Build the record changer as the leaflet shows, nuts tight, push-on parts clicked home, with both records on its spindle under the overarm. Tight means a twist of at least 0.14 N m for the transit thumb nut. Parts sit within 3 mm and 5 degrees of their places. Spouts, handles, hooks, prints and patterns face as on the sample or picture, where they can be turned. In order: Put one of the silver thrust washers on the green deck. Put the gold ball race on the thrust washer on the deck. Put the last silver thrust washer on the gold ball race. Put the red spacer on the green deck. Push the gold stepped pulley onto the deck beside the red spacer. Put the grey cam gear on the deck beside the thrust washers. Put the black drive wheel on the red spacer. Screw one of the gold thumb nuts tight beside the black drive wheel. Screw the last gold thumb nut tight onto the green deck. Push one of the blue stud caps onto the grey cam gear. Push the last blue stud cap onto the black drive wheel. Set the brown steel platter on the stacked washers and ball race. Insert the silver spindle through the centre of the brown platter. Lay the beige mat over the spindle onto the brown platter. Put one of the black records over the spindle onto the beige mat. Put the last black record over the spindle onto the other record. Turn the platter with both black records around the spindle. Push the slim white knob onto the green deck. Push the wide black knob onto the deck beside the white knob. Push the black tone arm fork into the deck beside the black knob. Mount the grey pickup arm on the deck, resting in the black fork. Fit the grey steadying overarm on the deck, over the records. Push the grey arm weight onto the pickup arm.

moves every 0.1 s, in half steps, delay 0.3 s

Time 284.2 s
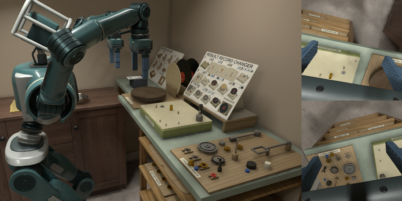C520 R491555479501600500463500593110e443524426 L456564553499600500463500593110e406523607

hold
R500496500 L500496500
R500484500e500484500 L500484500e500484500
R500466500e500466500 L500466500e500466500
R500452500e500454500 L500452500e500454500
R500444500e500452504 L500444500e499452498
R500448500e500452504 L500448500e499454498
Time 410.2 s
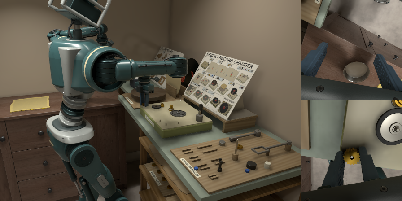C520 R492628583500600501571501429026e530558520 L424583638499600500421499439080e351544646

R500502500500524500500
R500502500500506500505
hold
hold
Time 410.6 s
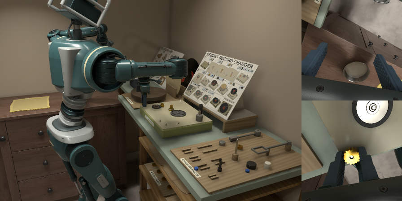C520 R491628583500600501520501402025e530560520 L423583638499600500421499439080e351544646

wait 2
R502502499500510500500
R502502499500518500500
R502502499500522500500e499494503
R502502499500522500500
hold
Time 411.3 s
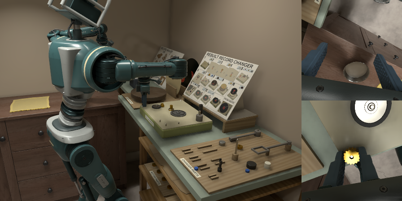C520 R491628583500600501519501402024e530560520 L423583638499600500421499439080e351544646

R502502499500506500500
hold
hold
R502502499500510500500
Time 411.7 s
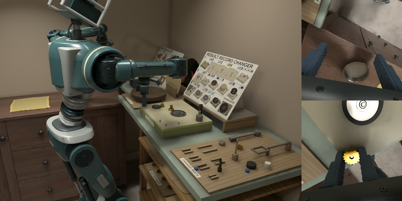C520 R491628583500600501504501400024e530559520 L423583638499600500421499439080e351544646

R502502499500520500500
R502500499500524500500
R502500499500522500500
R499500498500516500500
hold
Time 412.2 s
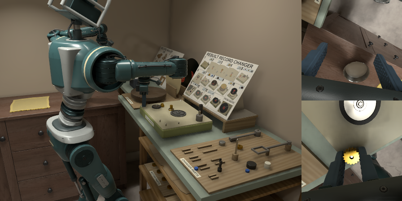C520 R491628583500600501500501400024e530559520 L423583638499600500421499439080e351544646

hold
R499500498500502500510
hold
R500500500
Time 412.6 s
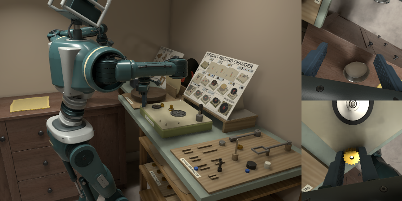C520 R491628583500600501488501401025e530559520 L424583638499600500421499439080e351544646

hold
R500498500
R503480497500498500500
R513462490500494500500
R539458468500482500500
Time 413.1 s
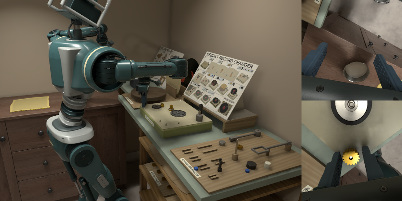C520 R491629583500600501487501401035e530560520 L424583638499600500421499439080e351544646

R565468444500470500500
R583482430500464500500
R588494426500462500503
R587498424498460501500
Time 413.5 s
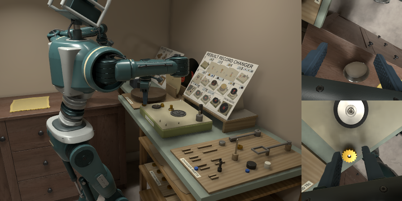C520 R495623580500600501493501400035e532556515 L423583638499600500421499439080e351544646

R587500424497458499500
R588500426499460498500
R590502425500460500500e493494407
R590500425500460500500e489496413
